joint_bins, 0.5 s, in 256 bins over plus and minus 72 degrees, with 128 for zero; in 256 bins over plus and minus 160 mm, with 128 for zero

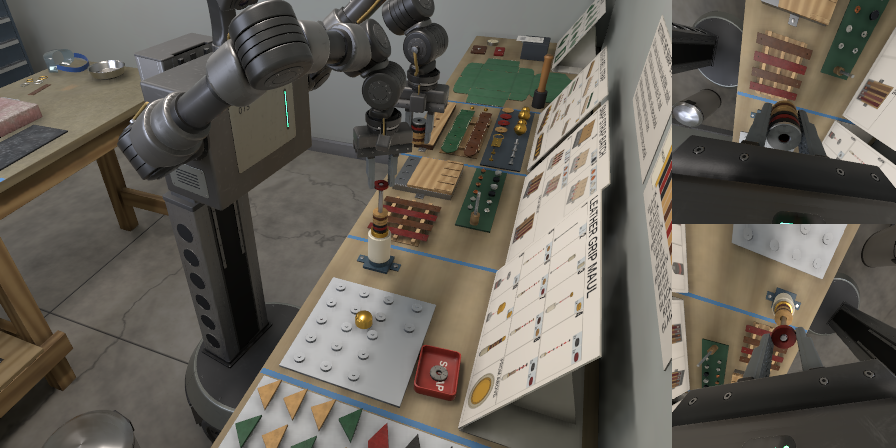R joints 129 0 -105 103 -65 34 64, 431 7 225, 0 0 -100, -74 -67 0, 32. L joints 142 24 -121 121 -59 37 106, 432 182 252, 0 0 -100, 98 22 0, 33. Torso joints 700. Base. Camera 852 -794 787, -45 67 -60, 84 54 -3

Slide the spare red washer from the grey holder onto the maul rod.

121 127 126 131 130 120 131 52 128 128 128 128 128 128 128 0 128 128 128 128
